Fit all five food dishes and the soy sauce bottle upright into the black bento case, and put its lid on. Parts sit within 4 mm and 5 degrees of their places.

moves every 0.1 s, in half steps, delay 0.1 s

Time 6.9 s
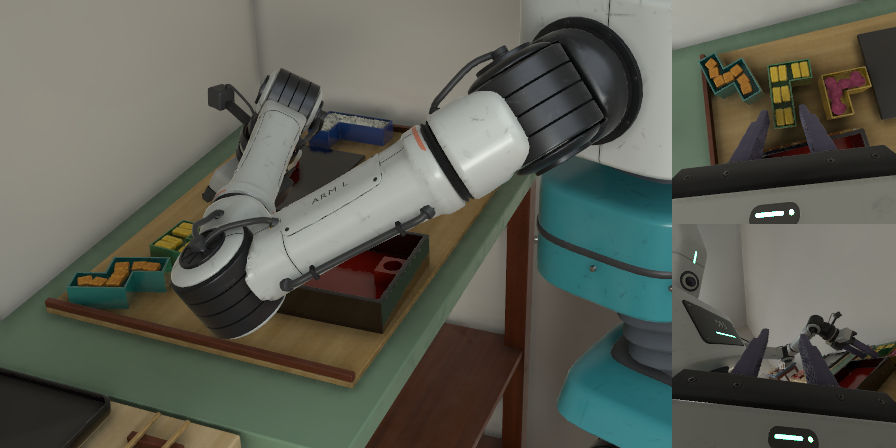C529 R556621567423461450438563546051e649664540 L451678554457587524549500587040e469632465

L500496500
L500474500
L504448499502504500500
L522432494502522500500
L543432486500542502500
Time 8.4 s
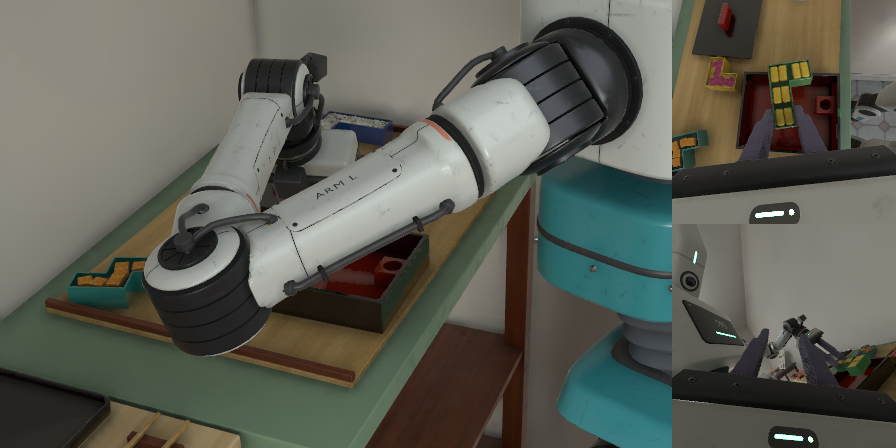C529 R556621567423461450438563546051e649664540 L488663541513587548596501472035e469615435

L529514487500512500500
L509508496
L500504500
hold
hold
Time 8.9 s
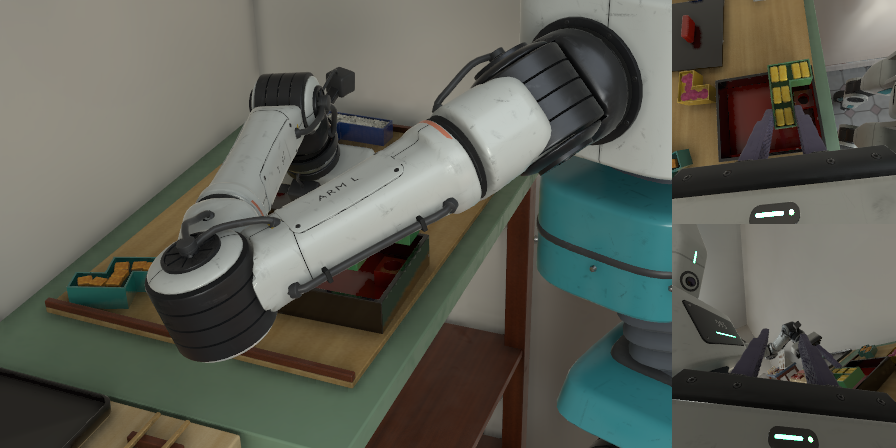C529 R556621567423461450438563546051e649664540 L495666538519587546592501460035e469616434

hold
L500502500
L502506498
L502512498500500498500
L502518500
L500526500
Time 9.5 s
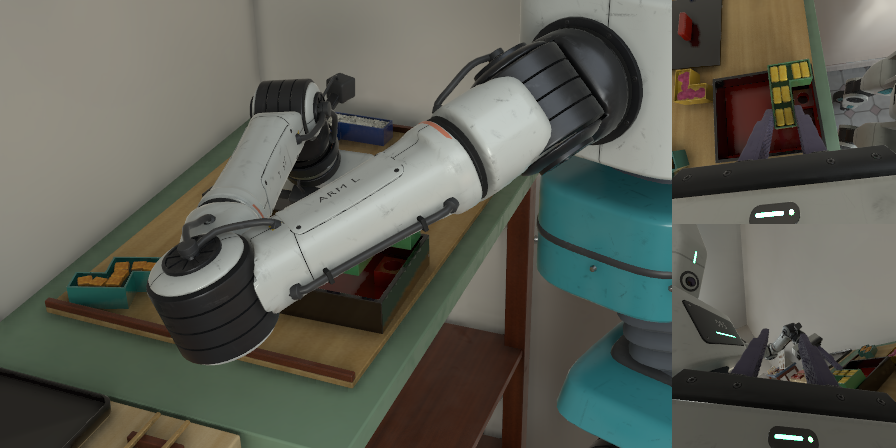C529 R556621567423461450438563546051e649664540 L495668538520586546592500460035e470616433

L500532500
L502530498
L504526499
L502518498
L500510500
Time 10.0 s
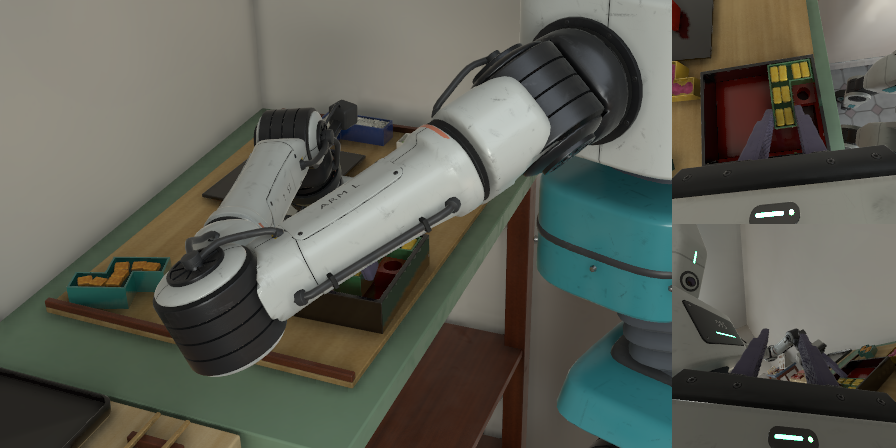C529 R556621567423461450438563546051e649664540 L496676538520586546592500460035e471618433

hold
hold
hold
L500500500
hold
hold
hold
L500500500500500500519
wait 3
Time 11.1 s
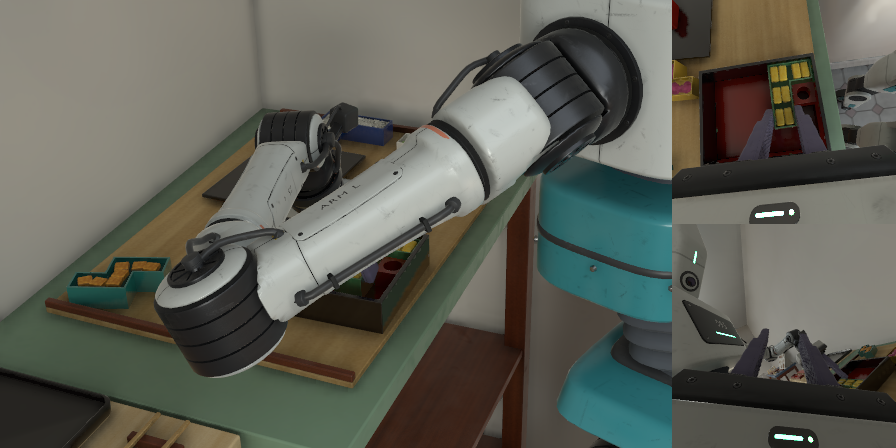C529 R556621567423461450438563546051e649664540 L496676538520587546592500460041e471619433

hold
hold
L500492500
L502468502
L508452522498500502500
L522460565
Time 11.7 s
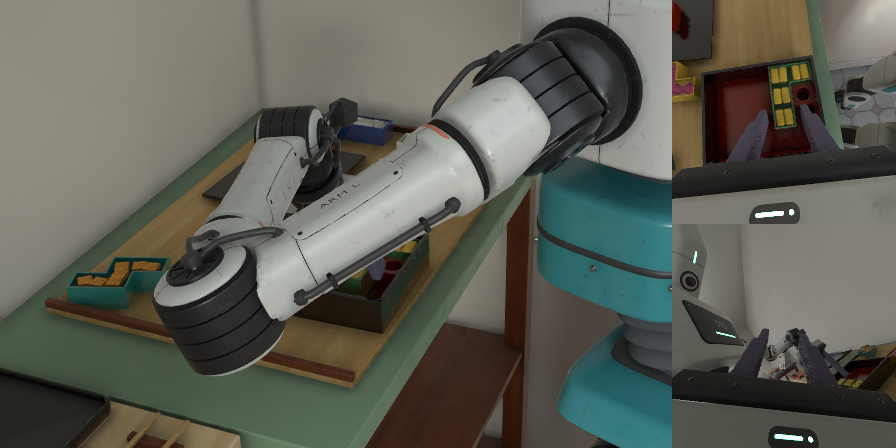C529 R556621567423461450438563546051e649664540 L496673538520586546592500460054e471618433

L533478602496502501500
L538492618493504503500
L540498620493504505500
L540500618495502505500
L540502618495502503500
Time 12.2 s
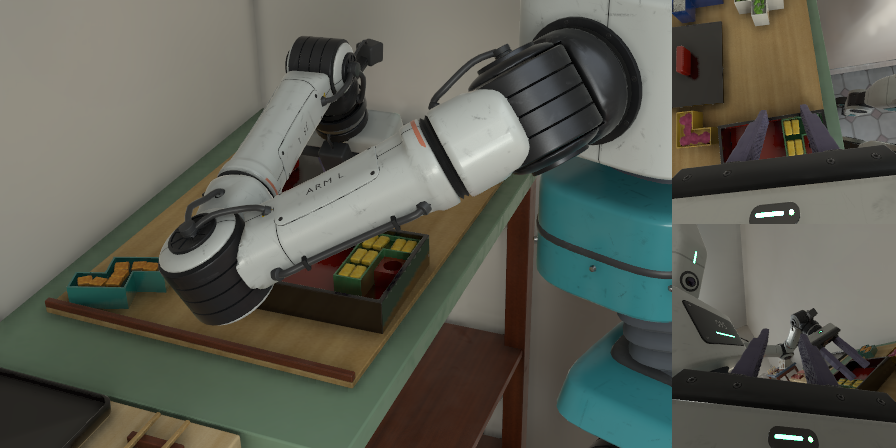C529 R556621567423461450438563546051e649664540 L504667564519589541591500458054e467628468

L538502618493504503500
L538502618493504505500
L540500620495504505500
L538502618497502504500
L537506615498502502500
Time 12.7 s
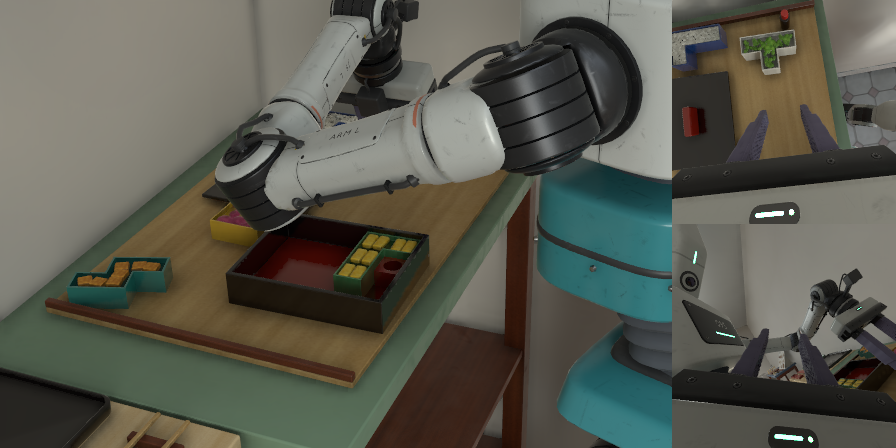C529 R556621567423461450438563546051e649664540 L515668597518593534589499455054e477625506

L533512604498502502500
L523518580
L513520549
L502516523
hold
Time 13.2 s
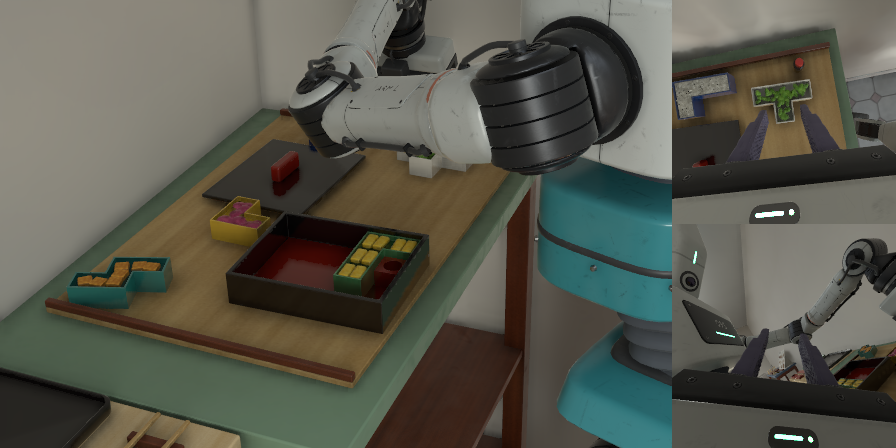C529 R556621567423461450438563546051e649664540 L523671620517594530588499453054e494618527

L498504502
hold
hold
hold
L501508496502500502500
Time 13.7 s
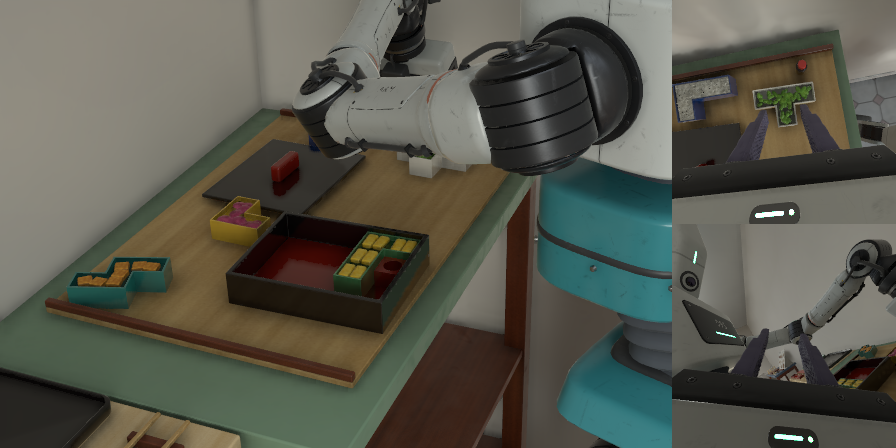C529 R556621567423461450438563546051e649664540 L523672621517593531589499454054e495618527

L502514492
L501524494
L500532498
L500526500
L500512500
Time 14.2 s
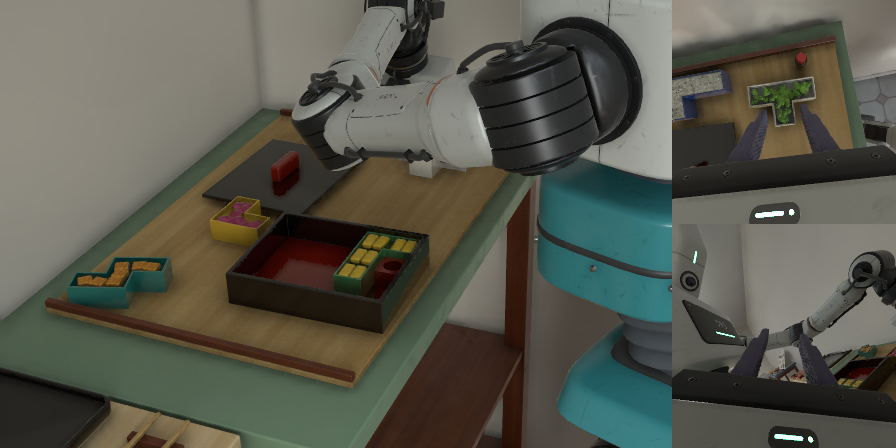C529 R556621567423461450438563546051e649664540 L523678620516593532589500454054e494621526

L500504500
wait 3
L500500500500500500460
L500500500500500500460
L500500500500500500460
hold
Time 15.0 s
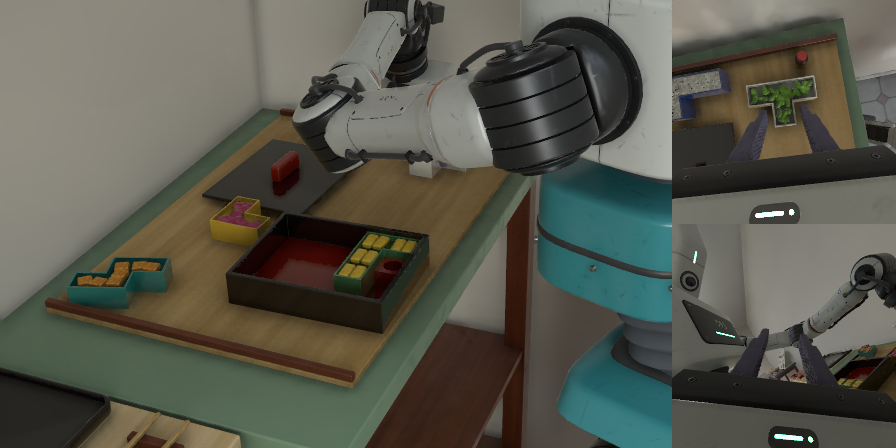C529 R556621567423461450438563546051e649664540 L523679620516593532589501454054e495622526

L500500500500500500460
L500500500500500500490
L500486500500500500490
L500458500500500500490
L492434486500492500500
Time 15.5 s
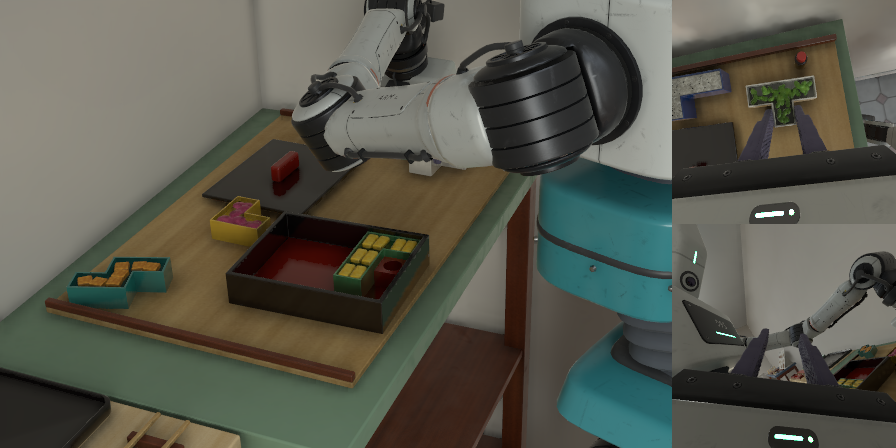C529 R556621567423461450438563546051e649664540 L523677620516593532589500454035e494621526

L475426460500478500500
L456440434500458500500
L440468411500438498500e440520433
L436490402498426498500e447532426
L436500400498420498500e460528435
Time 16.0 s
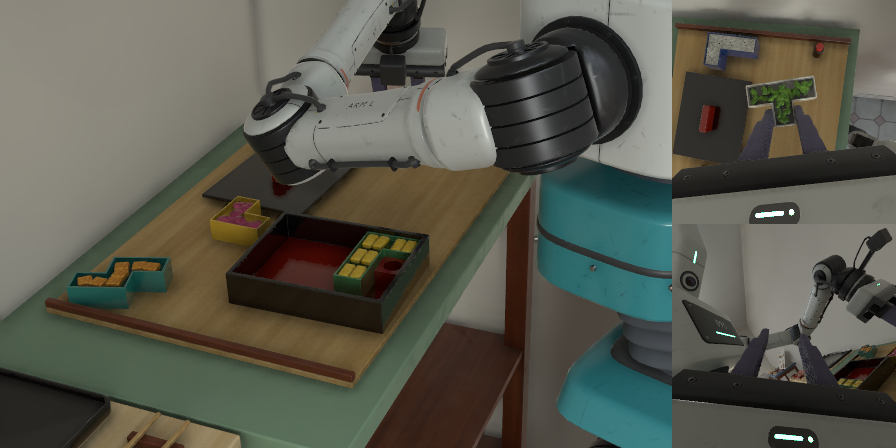C529 R556621567423461450438563546051e649664540 L513662604503593537599501490035e482620516

L437502404498418500500e470524443
L437502404498416500500e473510450
L438502402498416500500e463478452
L436502398498418500500e453450450
L435502394498422500500e450436443
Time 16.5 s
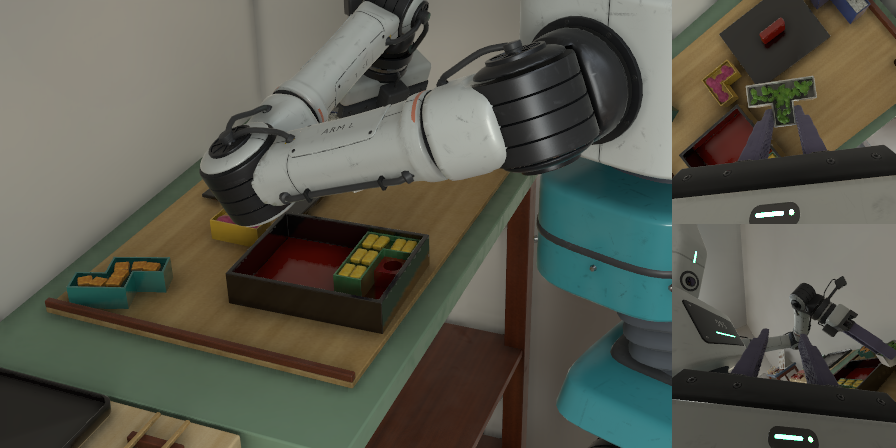C529 R556621567423461450438563546051e649664540 L496662577477593529578500562035e472622500

L436504390498430498500e454430434
L445510404498446498500e464446434
L459516429498468500500e480478445
L476518457498486500500e493500464
L489512482e497502483
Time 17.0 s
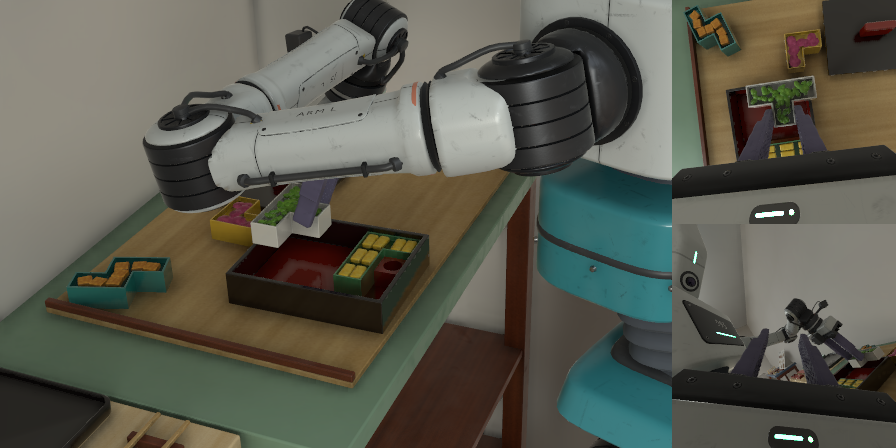C529 R556621567423461450438563546051e649664540 L482665553468593515540499591035e462609483

L499506496
hold
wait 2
L498502502500498502500
L498506502499498504500
L498512502
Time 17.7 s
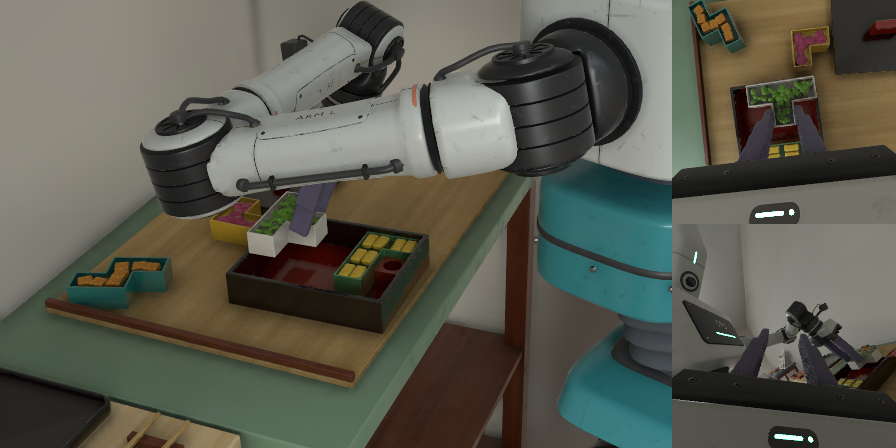C529 R556621567423461450438563546051e649664540 L481666552467593514539500592035e462610481

L500518500
L500526500
L500532502
L497532504
L497526504
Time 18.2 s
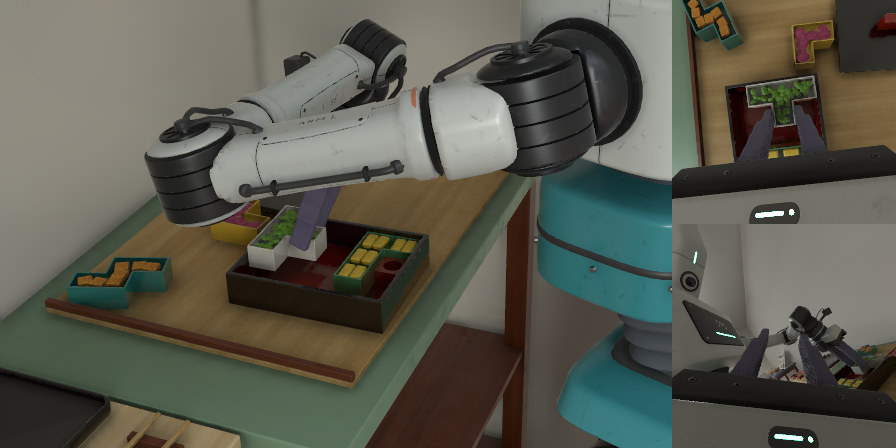C529 R556621567423461450438563546051e649664540 L481672553466593514539501592035e462613481

L499518504
L500510502
hold
hold
L500500500
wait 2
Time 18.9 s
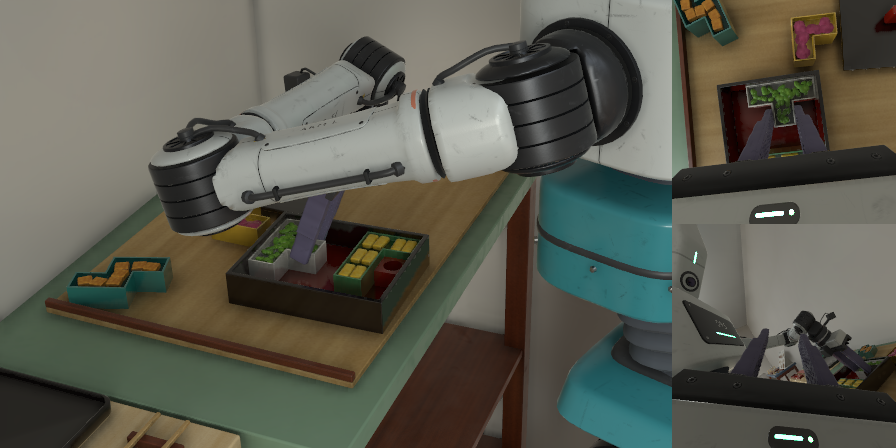C529 R556621567423461450438563546051e649664540 L481677553466593514539501592035e463615481

hold
L500500500500500500519
hold
hold
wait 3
L500490500
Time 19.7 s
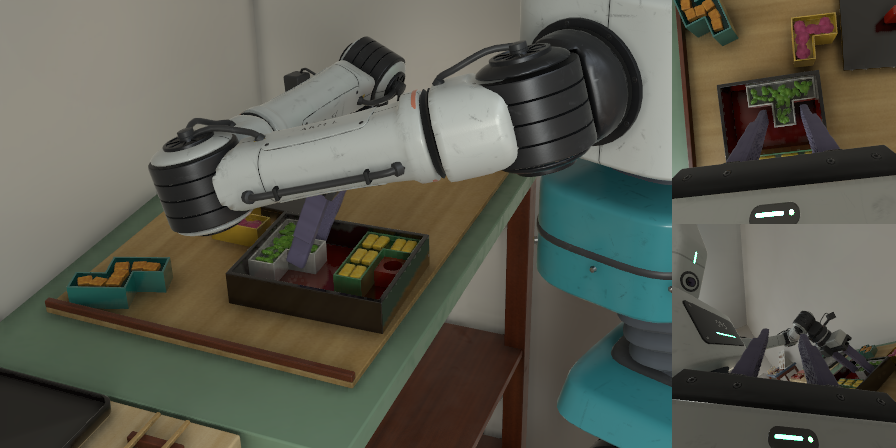C529 R556621567423461450438563546051e649664540 L481677553466593514539501592054e463615481

L496464499
L474448499500496500500
L428460494500488502500
L386478490501480504500
L370490489503476505500
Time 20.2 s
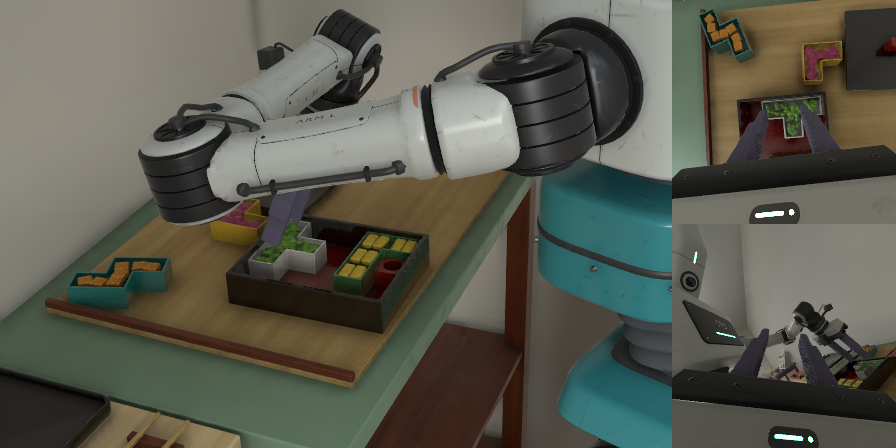C529 R556621567423461450438563546051e649664540 L470668552464593512533501594054e461610478

L367498490503474505500
L369504491503476507500
L383508491501480506500
L414516493501488504500
L447520498502494502500
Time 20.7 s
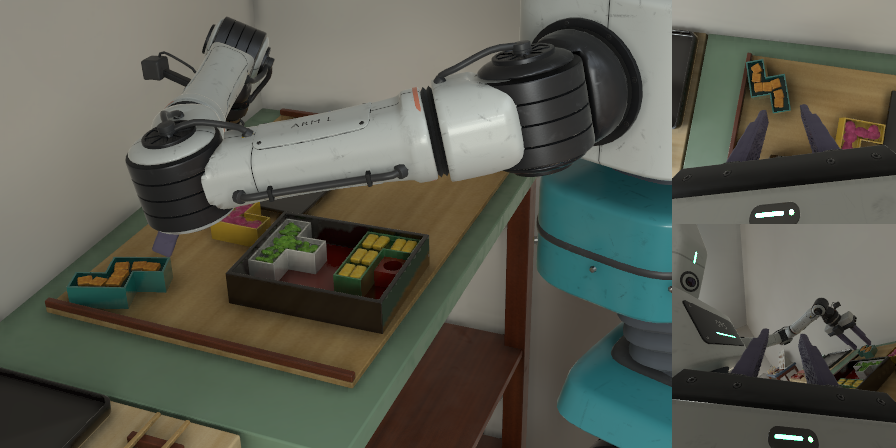C529 R556621567423461450438563546051e649664540 L436668549459591505512500599054e460608471

L476516497
L496508501
hold
hold
L500500500
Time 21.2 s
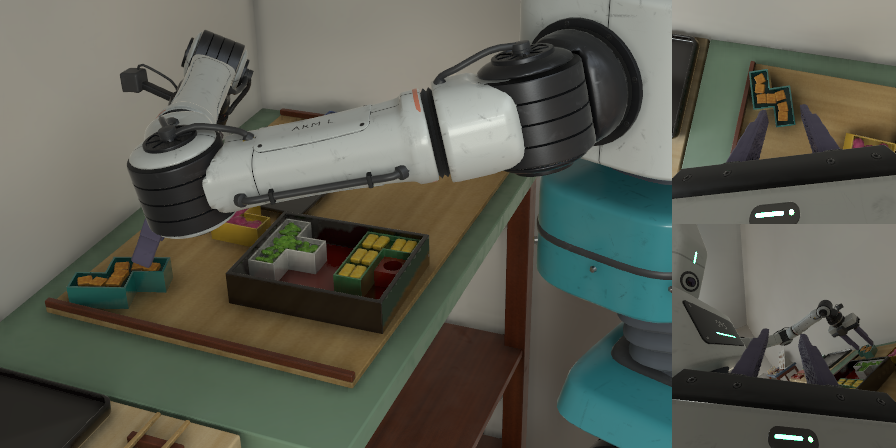C529 R556621567423461450438563546051e649664540 L432671549458591505511500599054e460609471

hold
L500504498
L500514498
L500524498500500502500
L500530498
L500526500
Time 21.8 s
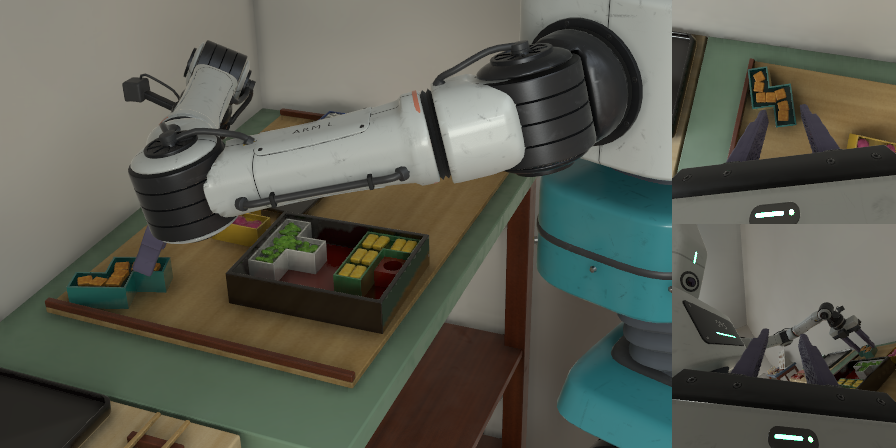C529 R556621567423461450438563546051e649664540 L432675549458590505511500599054e461610470

L500518500
L500510500
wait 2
L500500500500500500460
L500500500500500500460
L500500500500500500460
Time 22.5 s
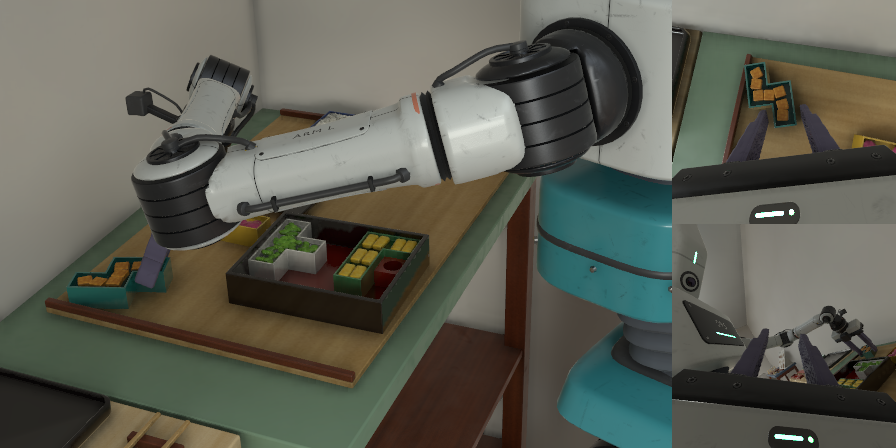C529 R556621567423461450438563546051e649664540 L432678549458590505511500599054e461612471

hold
L500500500500500500462
hold
L500498500
L500476500e496484497
L500450498e494474499
